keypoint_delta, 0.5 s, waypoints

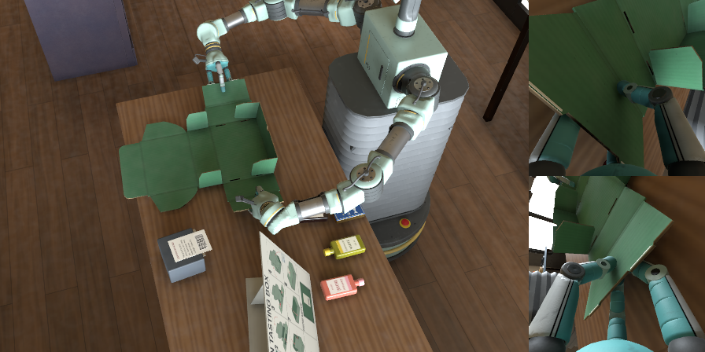R -142 1542 1581, 24 44 -87, -11 90 42, 0, tips 0 -8 146, 5 5 146, -6 5 145. L -7 1551 1090, -22 64 73, -15 -77 63, 0, tips 0 8 146, 5 -5 146, -6 -5 146. Base. Camera 1586, 1 80 61, 100 -1 0

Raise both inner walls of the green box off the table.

R501500499502485493498515508t500520488i479484482m523486481 L500499500500501500500501500t500500499i499500500m501500500
